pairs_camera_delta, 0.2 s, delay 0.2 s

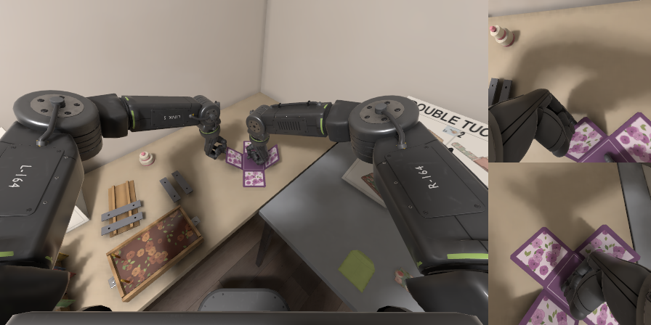R 20 -17 697, -61 47 64, 80 37 48, 0, tips 18 36 68, 15 36 103, 5 36 62, -8 33 56, -19 32 50. L -69 -38 673, 66 46 60, 75 -39 -53, 0, tips 18 -37 67, 15 -40 105, 5 -36 62, -8 -34 55, -19 -33 50. Base. Head 0 50. Camera 534, 0 -64 -77

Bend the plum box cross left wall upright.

R: position x=+0 y=+1 z=+1 rotation rx=-0.1 ry=+0.1 rz=-0.1 thumb thumb_x=+0 thumb_y=+1 thumb_z=+0 index index_x=-3 index_y=+13 index_z=+4 middle middle_x=+0 middle_y=+0 middle_z=+0 ring ring_x=+0 ring_y=+0 ring_z=+0 little little_x=+1 little_y=+0 little_z=+1 | L: position x=+33 y=-18 z=-21 rotation rx=+2.7 ry=+1.0 rz=-0.9 thumb thumb_x=+1 thumb_y=+0 thumb_z=+0 index index_x=+0 index_y=-1 index_z=+0 middle middle_x=+0 middle_y=+0 middle_z=+0 ring ring_x=+0 ring_y=+0 ring_z=+0 little little_x=+0 little_y=+0 little_z=+0 | base forward=+0 left=+0 turn_left=+0.0
